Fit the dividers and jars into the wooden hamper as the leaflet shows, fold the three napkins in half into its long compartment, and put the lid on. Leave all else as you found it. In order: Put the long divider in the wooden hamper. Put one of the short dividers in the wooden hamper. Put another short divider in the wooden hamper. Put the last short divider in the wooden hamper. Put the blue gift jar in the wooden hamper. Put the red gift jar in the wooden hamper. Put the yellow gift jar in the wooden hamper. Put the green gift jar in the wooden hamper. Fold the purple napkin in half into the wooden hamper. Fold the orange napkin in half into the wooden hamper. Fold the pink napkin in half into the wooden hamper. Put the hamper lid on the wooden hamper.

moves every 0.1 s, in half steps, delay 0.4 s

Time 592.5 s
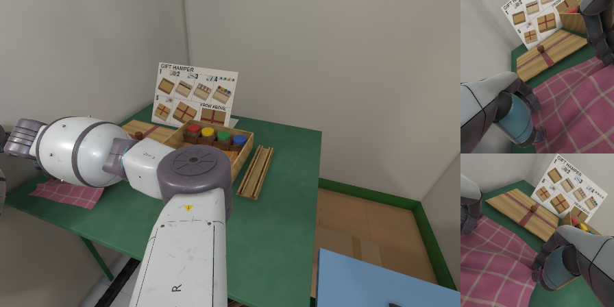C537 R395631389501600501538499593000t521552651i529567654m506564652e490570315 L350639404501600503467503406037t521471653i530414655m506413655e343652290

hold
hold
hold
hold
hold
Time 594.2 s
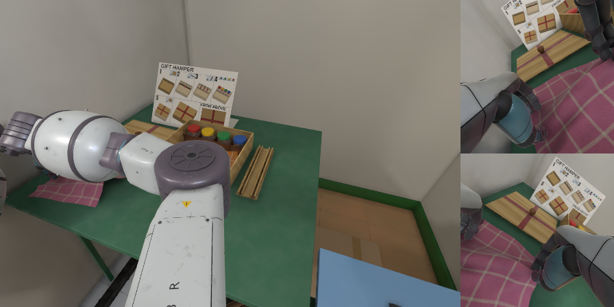C537 R394626389501600501538498592000t521552651i529567654m506564652e490568315 L350639404501600503467503406037t521471653i530414655m506413655e344652290

R498484501
L502498499
hold
hold
hold
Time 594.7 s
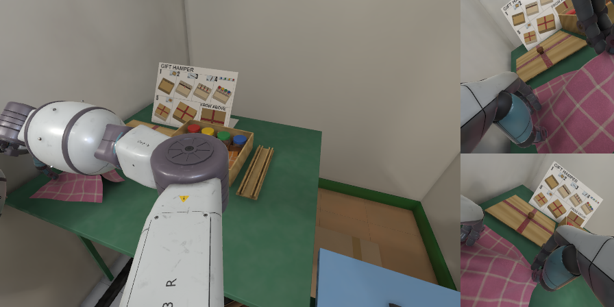C537 R394621389501600501538499593000t521552651i529567654m506564652e489564315 L351638404501600503467503406037t521471653i530414655m506413655e344652289

L500502500
L502504499498500501500
L504508500
L504510500
L503510498
L501510497
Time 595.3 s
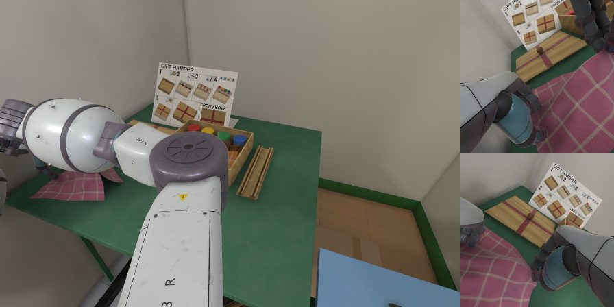C537 R393620389501600501538499593000t521552651i529567654m506564652e489564315 L351638403501600503467503406037t521471653i530414655m506413655e344652290

L500508500
L500508500t500497500i500502500m500502500
L500506500t500494500i500505500m500506500
L500504500i500505500
Lt500495500i500505500m500506500
